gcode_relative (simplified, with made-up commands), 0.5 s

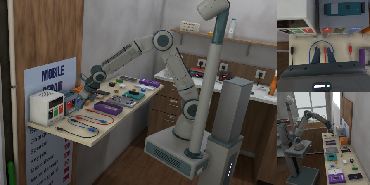R 498 392 970, 38 18 -91, 42 -91 0, 22. Camera -595 1189 1548, 62 -71 -33, -72 -68 12

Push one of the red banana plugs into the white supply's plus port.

G91 G1 X-8.5 Y-7.4 Z-15.9 A0.0 B0.0 C-1.0 S22.4
